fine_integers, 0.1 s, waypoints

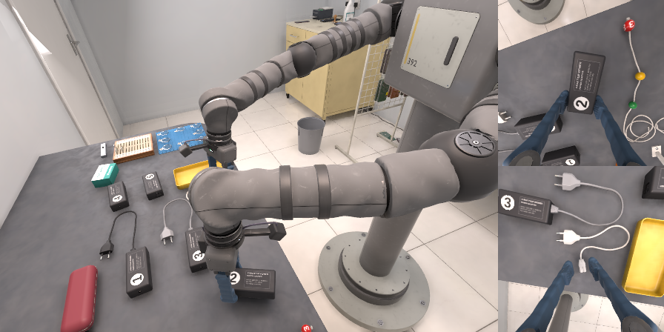R 698 29 58, 12 6 -99, 46 -89 0, 32. L 707 306 50, 3 -1 -100, 31 95 1, 49. Camera 690 587 562, -12 -78 -61, -98 20 -7
69803,2917,5823,-30145,-7345,-2111,3195,70714,30642,5001,4924,30669,-9,4868

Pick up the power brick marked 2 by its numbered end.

69795,2927,5854,-30148,-7346,-2110,3194,69748,29637,5624,8232,30057,-43,3884
